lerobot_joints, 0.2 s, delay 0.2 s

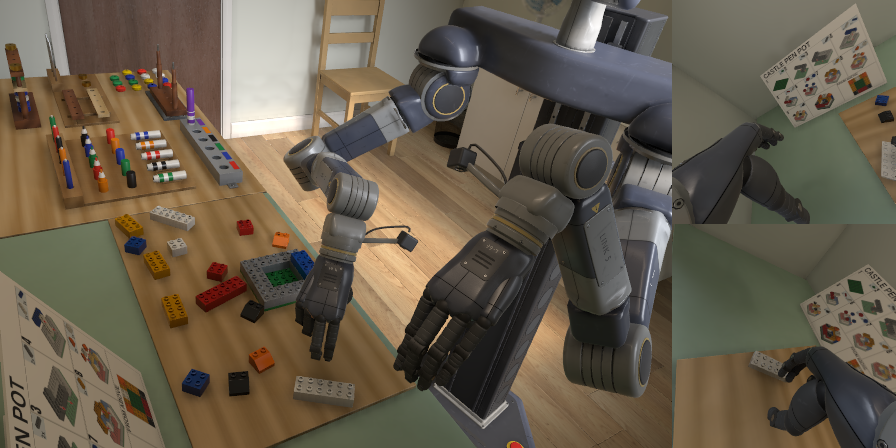R joints 31 54 -77 99 40 -74 26, 495 -27 75, -3 -1 -100, 84 54 -3, 45, tips 15 17 124, 24 77 126, 6 77 125, -10 40 66, -21 39 59. L joints 20 66 -28 96 27 -116 22, 547 187 287, 0 0 -100, -100 0 0, 96, tips 15 12 123, 21 -106 124, 4 -106 125, -13 -107 122, -28 -104 102. Torso joints 513. Base. Camera 962 393 718, -61 -57 -55, -74 66 12
{"right_j1.pos": 30.9, "right_j2.pos": 53.7, "right_j3.pos": -76.5, "right_j4.pos": 98.9, "right_j5.pos": 39.6, "right_j6.pos": -74.2, "right_j7.pos": 26.0, "right_grip.pos": 47, "right_thumb_x.pos": 15.1, "right_thumb_y.pos": 16.8, "right_thumb_z.pos": 124.1, "right_index_x.pos": 23.5, "right_index_y.pos": 77.1, "right_index_z.pos": 125.6, "right_middle_x.pos": 6.4, "right_middle_y.pos": 77.0, "right_middle_z.pos": 125.0, "right_ring_x.pos": -9.6, "right_ring_y.pos": 40.4, "right_ring_z.pos": 65.8, "right_little_x.pos": -21.3, "right_little_y.pos": 38.8, "right_little_z.pos": 59.4, "left_j1.pos": 20.1, "left_j2.pos": 65.9, "left_j3.pos": -27.6, "left_j4.pos": 96.1, "left_j5.pos": 27.2, "left_j6.pos": -115.7, "left_j7.pos": 22.2, "left_grip.pos": 100, "left_thumb_x.pos": 15.0, "left_thumb_y.pos": 12.0, "left_thumb_z.pos": 123.1, "left_index_x.pos": 21.1, "left_index_y.pos": -105.7, "left_index_z.pos": 124.2, "left_middle_x.pos": 4.0, "left_middle_y.pos": -106.2, "left_middle_z.pos": 125.3, "left_ring_x.pos": -12.6, "left_ring_y.pos": -106.9, "left_ring_z.pos": 121.5, "left_little_x.pos": -28.2, "left_little_y.pos": -104.4, "left_little_z.pos": 102.2, "t1.pos": 513.4, "forward.pos": 0.0, "left.pos": 0.0, "turn_left.pos": 0.0}

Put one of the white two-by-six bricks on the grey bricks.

{"right_j1.pos": 22.1, "right_j2.pos": 56.3, "right_j3.pos": -74.1, "right_j4.pos": 84.6, "right_j5.pos": 47.2, "right_j6.pos": -63.6, "right_j7.pos": 11.8, "right_grip.pos": 47, "right_thumb_x.pos": 15.1, "right_thumb_y.pos": 16.7, "right_thumb_z.pos": 124.0, "right_index_x.pos": 23.5, "right_index_y.pos": 77.1, "right_index_z.pos": 125.7, "right_middle_x.pos": 6.3, "right_middle_y.pos": 77.7, "right_middle_z.pos": 125.6, "right_ring_x.pos": -9.6, "right_ring_y.pos": 40.4, "right_ring_z.pos": 65.9, "right_little_x.pos": -20.6, "right_little_y.pos": 38.9, "right_little_z.pos": 58.9, "left_j1.pos": 20.1, "left_j2.pos": 65.9, "left_j3.pos": -27.5, "left_j4.pos": 96.2, "left_j5.pos": 27.3, "left_j6.pos": -115.8, "left_j7.pos": 22.3, "left_grip.pos": 100, "left_thumb_x.pos": 15.0, "left_thumb_y.pos": 12.0, "left_thumb_z.pos": 123.1, "left_index_x.pos": 21.1, "left_index_y.pos": -105.7, "left_index_z.pos": 124.2, "left_middle_x.pos": 4.0, "left_middle_y.pos": -106.2, "left_middle_z.pos": 125.3, "left_ring_x.pos": -12.6, "left_ring_y.pos": -106.9, "left_ring_z.pos": 121.5, "left_little_x.pos": -28.2, "left_little_y.pos": -104.4, "left_little_z.pos": 102.2, "t1.pos": 513.5, "forward.pos": 0.0, "left.pos": 0.0, "turn_left.pos": 0.0}
